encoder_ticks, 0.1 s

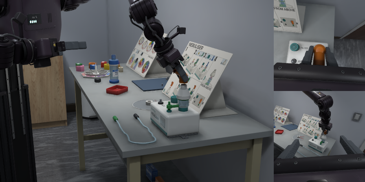R joints 6 91 -27 111 4 55 -122, 465 -218 1157, 24 97 -7, 94 -22 26, 110. L joints 106 8 -126 69 -74 -5 18, 649 171 1013, 36 41 -84, 74 -67 0, 31. Torso joints 793. Base. Camera 1159 -995 1312, -50 82 -27, 86 51 -1
2116,3087,1742,3314,2096,2670,660,110,3250,2138,612,2830,1207,1991,2254,31,793,0,0,2048

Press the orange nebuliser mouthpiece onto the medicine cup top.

2116,3087,1743,3314,2095,2670,659,110,3249,2140,613,2829,1208,1992,2255,23,793,0,0,2048
